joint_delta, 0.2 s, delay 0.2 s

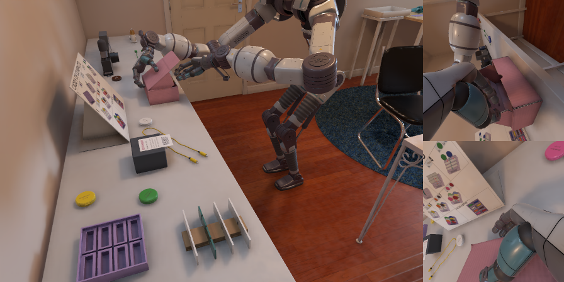R joints 75 14 -21 72 66 -78 62, 897 -1 928, -24 92 -32, 80 1 -59, 87, tips 22 4 153, 30 111 155, 6 112 155. L joints 88 57 -77 123 14 -30 -13, 751 100 944, 91 2 -40, -3 100 -3, 11, tips 21 -42 153, 30 -75 155, 5 -73 154. Torso joints 417. Base. Camera 981 1407 1448, -23 -79 -56, -95 30 -2

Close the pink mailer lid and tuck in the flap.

R489503500515495517479500t499500500i500500500m500500499 L339476610606324381682489t500494500i500510500m500508500 B500500500
